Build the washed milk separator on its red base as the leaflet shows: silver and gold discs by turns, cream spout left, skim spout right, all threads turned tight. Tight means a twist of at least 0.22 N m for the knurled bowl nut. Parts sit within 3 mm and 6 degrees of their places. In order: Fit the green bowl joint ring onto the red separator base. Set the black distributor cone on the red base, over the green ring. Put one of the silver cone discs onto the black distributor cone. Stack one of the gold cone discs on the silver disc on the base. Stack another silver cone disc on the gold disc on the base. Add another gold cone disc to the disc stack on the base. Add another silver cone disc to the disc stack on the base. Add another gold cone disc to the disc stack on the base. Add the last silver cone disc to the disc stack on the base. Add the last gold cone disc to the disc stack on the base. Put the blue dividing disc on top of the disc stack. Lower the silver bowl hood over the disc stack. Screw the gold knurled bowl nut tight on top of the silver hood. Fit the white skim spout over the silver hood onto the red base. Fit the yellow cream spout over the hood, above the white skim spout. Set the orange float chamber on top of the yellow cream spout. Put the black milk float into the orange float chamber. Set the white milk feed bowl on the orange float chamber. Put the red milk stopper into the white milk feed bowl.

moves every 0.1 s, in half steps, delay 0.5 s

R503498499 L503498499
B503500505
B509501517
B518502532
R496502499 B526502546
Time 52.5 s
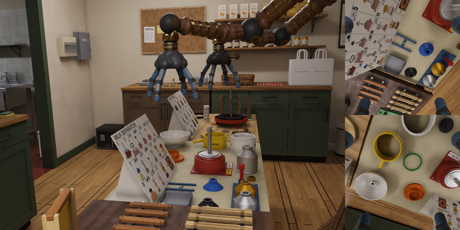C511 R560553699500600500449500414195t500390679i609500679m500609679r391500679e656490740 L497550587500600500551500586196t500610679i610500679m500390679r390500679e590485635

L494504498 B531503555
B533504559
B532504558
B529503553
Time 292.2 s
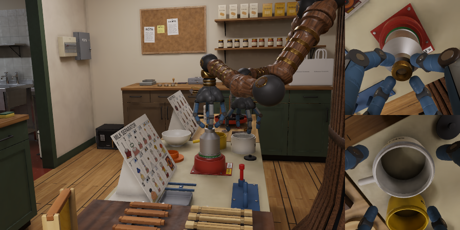C511 R592611693500600500401500485147t500417679i583500679m500584679r417500679e667534765 L539591624500600500499500600043t500531679i531500679m500469679r469500679e581542531

L503500499500520500500t500492496i486500493m500514493r514500493
L503500499500554500500t500485491i477500486m500523486r524499486
L503498499501588498500t500482490i472501483m501528483r528499483e451446476
L501496498501604498500
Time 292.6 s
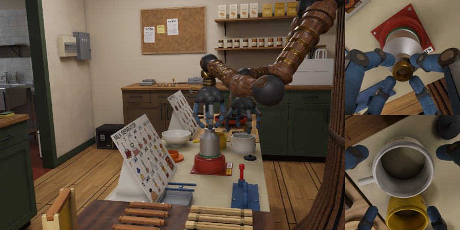C511 R592611693500600500401500485147t500417679i583500679m500584679r417500679e667534765 L539591624500600500499500600040t500530679i529500679m500471679r471500679e581541531

L501496498501606498500e444432478
L503496499501606498500m501526485
L503496499501606498500e451434489
L503496499501606498500
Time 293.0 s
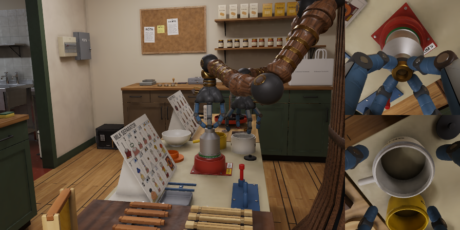C511 R592611693500600500401500485147t500417679i583500679m500584679r417500679e667534765 L539591624499600500529501596028t500523677i524499678m500476678r477501678e575535528

L503496499501606498500e456434497
L503496499501604498500
L503496499501602498500
L502496501501602498500e466442507
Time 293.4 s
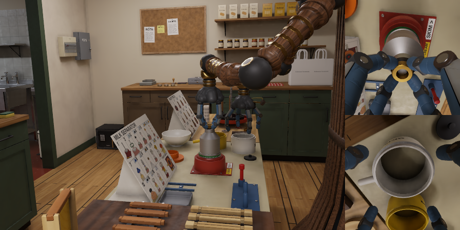C511 R592611693500600500401500485147t500417679i583500679m500584679r417500679e667534765 L539591624500600499589500545028t500523677i524500678m500476678r477501678e564521523

L502496501501602498500
L503496499501602498500e470444512
L503496499500602500500
L503496499500600500500
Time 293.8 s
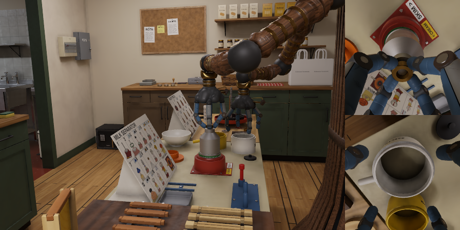C511 R592611693500600500401500485147t500417679i583500679m500584679r417500679e667534765 L539591624500600499597500476028t500523677i524500678m500476678r477501678e558510523

L503496499501600498500e475448516
L503496499499602497500
L503496499498602499500
L503496499500602500500i473502484r527497484e481452517
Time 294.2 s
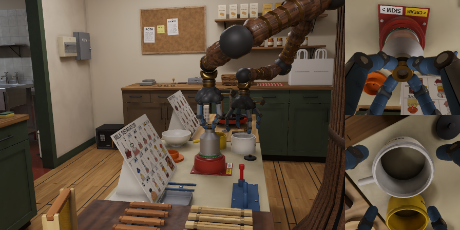C511 R592611693500600500401500485147t500417679i583500679m500584679r417500679e667534765 L539591624500600499543499410028t500524677i524500678m500476678r477501678e549495524

L503496499501602498500
L503496499501600498500
L503496499500598500500e485460522
L503496499500596500500
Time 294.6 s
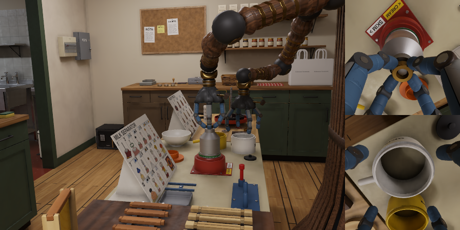C511 R592611693500600500401500485147t500417679i583500679m500584679r417500679e667534765 L539591624500600498468499405028t500524677i524500678m500476678r477501678e545485528

L503498499498596499500
L503498499498598499500e489466526
L503496497500598500500
L503498499501596498500e491462520
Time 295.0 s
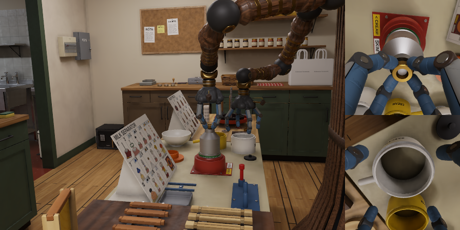C511 R592611693500600500401500485147t500417679i583500679m500584679r417500679e667534765 L539591624500600499411499454028t500524677i524500678m500477678r477501678e541475531

L503498499501596498500
L503496499500596500500
L503498499500598500500
L503498499500598500500e493466525
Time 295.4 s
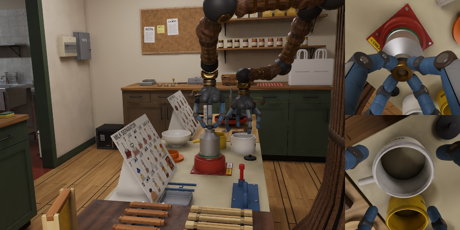C511 R592611693500600500401500485147t500417679i583500679m500584679r417500679e667534765 L539591624499600499404500526028t500524677i524500678m500476678r477501678e539468535

L503498499500578500500
L503498499500540500500
hold
hold
